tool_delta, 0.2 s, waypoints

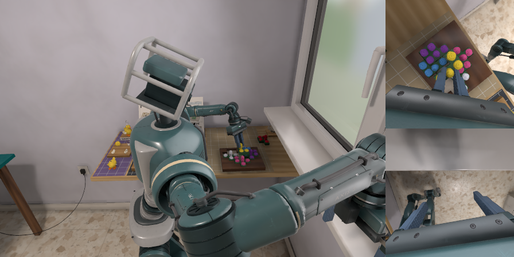R 293 445 304, 0 100 0, 19 0 -98, 110. L 220 703 1072, 21 94 -25, -78 0 -63, 18. Base. Camera 799, -3 48 88, 100 6 0

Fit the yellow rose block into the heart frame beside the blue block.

R500500500 L496499519500500500495 B500500500
